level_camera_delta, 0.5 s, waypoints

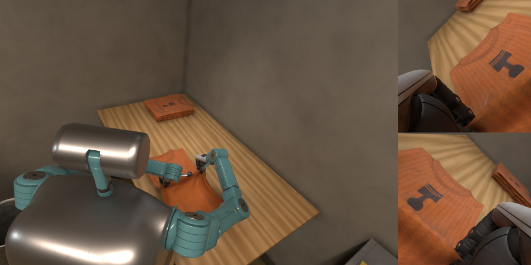R 92 906 882, -2 100 2, -54 -3 84, 2, tips 15 31 125, 21 48 125, 4 50 126. L -87 905 770, -2 100 3, 53 4 -84, 2, tips 15 -32 125, 21 -48 125, 5 -49 126. Base. Camera 1788, 6 59 80, 100 -10 0

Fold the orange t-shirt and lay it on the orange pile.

R489447521506500504498t505540482i497475486m501486492 L487447520505500504498t505457480i496525486m500515491 B500500500
